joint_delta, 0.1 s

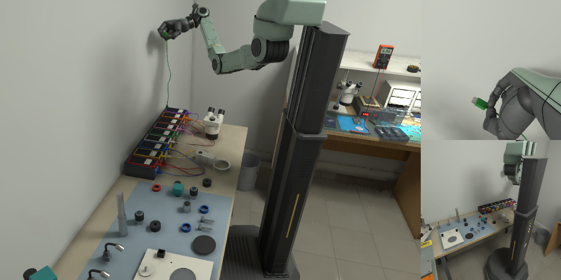R joints 71 58 68 76 -109 14, 494 -475 1345, 33 82 -48, 93 -37 0, 0, tips 22 45 129, 26 62 131, 8 54 76, -14 52 68. Torso joints 730. Base. Camera 406 1177 1745, -9 -85 -52, -100 7 6

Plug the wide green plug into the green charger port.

R508576379427495380500t501508496i501492495m500500501r500500500
